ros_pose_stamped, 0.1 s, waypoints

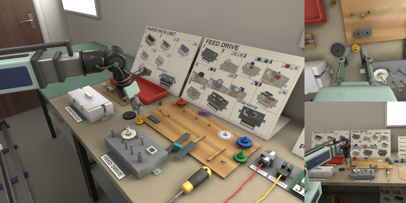R 600 -246 71, 30 -2 -95, -8 -100 0, 29. Base. Camera 203 -847 512, 54 68 -50, 77 -63 -4
pose: {position: {x: 0.6000, y: -0.2457, z: 0.0711}, orientation: {x: 0.987, y: -0.041, z: 0.152, w: 0.005}}
gripper: {position: 0.0287}
base: {forward: 0.0000, left: 0.0000, turn_left: 0.000}

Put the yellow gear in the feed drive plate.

pose: {position: {x: 0.5979, y: -0.2464, z: 0.0461}, orientation: {x: 0.987, y: -0.046, z: 0.154, w: 0.009}}
base: {forward: 0.0003, left: 0.0003, turn_left: 0.000}
